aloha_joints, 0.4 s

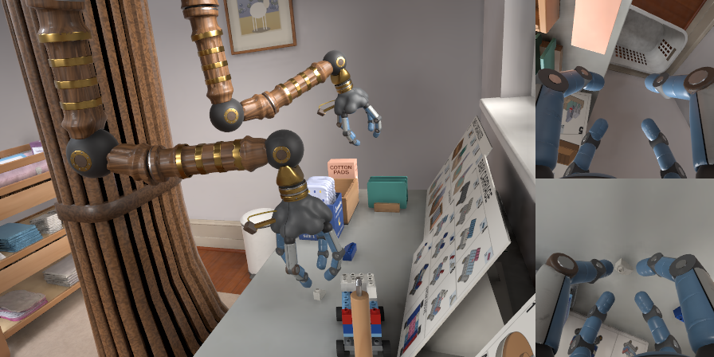R joints 10 -11 -24 103 -4 -84 -66, 497 -102 66, 11 4 -99, 18 98 6, 50, tips 0 -35 179, 35 0 179, 0 35 179, -35 0 179. L joints 90 -2 -46 113 0 -91 -68, 498 603 218, 25 24 -94, -90 42 -13, 80, tips 0 50 179, 50 0 179, 0 -50 179, -50 0 179. Torso joints 574. Camera 752 -835 526, -40 87 -29, 92 38 -13
[1.567, -0.030, -0.800, 1.979, -0.002, -1.586, -1.187, 0.41, 0.000, 0.050, 0.179, 0.050, 0.000, 0.179, 0.000, -0.050, 0.179, -0.050, 0.000, 0.179, 0.171, -0.198, -0.422, 1.801, -0.076, -1.472, -1.144, 0.26, 0.000, -0.035, 0.179, 0.035, 0.000, 0.179, 0.000, 0.035, 0.179, -0.035, 0.000, 0.179, 0.574]

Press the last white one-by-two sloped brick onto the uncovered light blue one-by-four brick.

[1.570, -0.034, -0.798, 1.982, -0.002, -1.585, -1.193, 0.41, 0.000, 0.050, 0.179, 0.050, 0.000, 0.179, 0.000, -0.049, 0.179, -0.049, 0.000, 0.179, 0.161, -0.091, -0.453, 1.629, -0.046, -1.515, -1.088, 0.25, 0.000, -0.035, 0.179, 0.035, 0.000, 0.179, 0.000, 0.034, 0.179, -0.035, 0.000, 0.179, 0.574]
